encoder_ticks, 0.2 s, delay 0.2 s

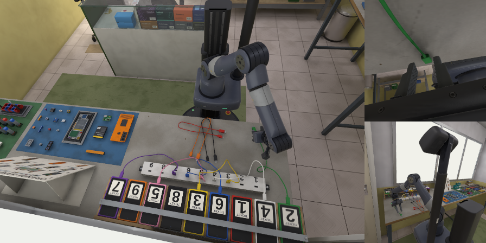R joints -32 51 72 12 95 15, 373 246 33, -62 -15 -77, 23 -97 0, 31. Torso joints 463. Base. Camera 890 9 908, -52 -14 -84, -14 99 -8
1688,2627,2866,2181,3134,2223,31,463,0,0,2048

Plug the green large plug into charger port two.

1686,2639,2858,2179,3148,2216,31,463,0,0,2048
